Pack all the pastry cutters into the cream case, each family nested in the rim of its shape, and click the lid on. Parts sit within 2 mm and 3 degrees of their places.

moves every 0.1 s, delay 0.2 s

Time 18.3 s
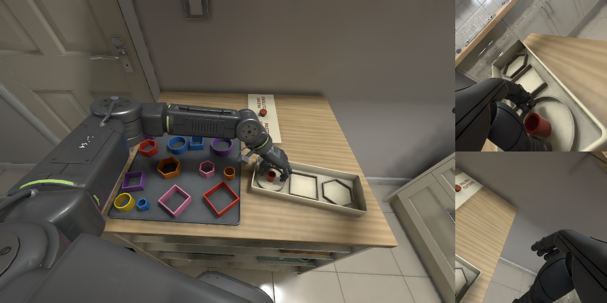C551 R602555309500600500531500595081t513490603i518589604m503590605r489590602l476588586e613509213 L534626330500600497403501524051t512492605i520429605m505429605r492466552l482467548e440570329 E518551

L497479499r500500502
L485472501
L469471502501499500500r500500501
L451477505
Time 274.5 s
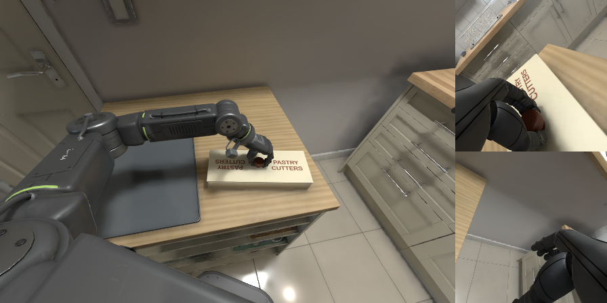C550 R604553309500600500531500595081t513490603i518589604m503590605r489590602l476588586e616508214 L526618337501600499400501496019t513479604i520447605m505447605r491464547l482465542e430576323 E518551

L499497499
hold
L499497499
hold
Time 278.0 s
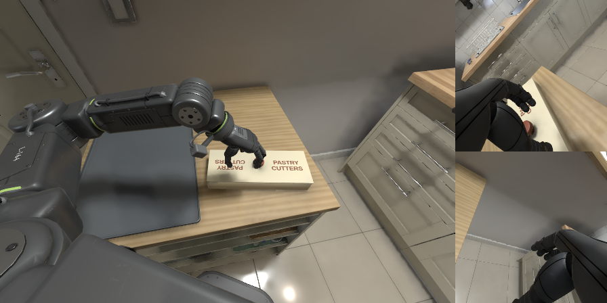C551 R604553309500600500531500595081t513490603i518589604m503590605r489590602l476588586e616508213 L511595319502600499400502496053t513494604i520428605m506429605r492466556l482467550e414565318 E518551

hold
hold
hold
hold
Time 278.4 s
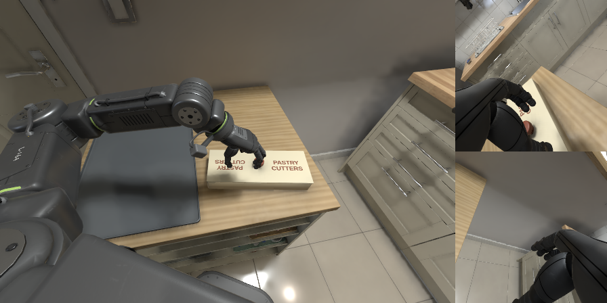C551 R604553309500600500531500595081t513490603i518589604m503590605r489590602l476588586e616508213 L511595319502600499400502496053t513494604i520428605m506429605r492466556l482467550e414565318 E518551

hold
hold
hold
hold
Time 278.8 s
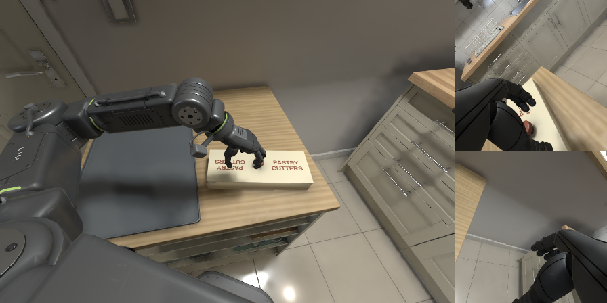C551 R604553309500600500531500595081t513490603i518589604m503590605r489590602l476588586e616508213 L511595319502600499400501496053t513494604i520428605m506429605r492466556l482467550e414565318 E518551

done
